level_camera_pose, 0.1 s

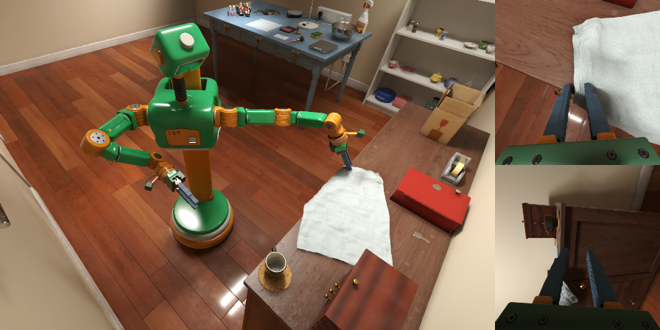R -154 747 513, 72 26 -64, -19 97 18, 30. L 459 734 717, 52 84 -14, -26 0 -96, 22. Camera 1554, 3 72 69, 100 -5 0
R462687378572526436481597518030 L615683429552584486474500404022

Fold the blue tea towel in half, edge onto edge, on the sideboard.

R461687378 L615683429553584486474500404022
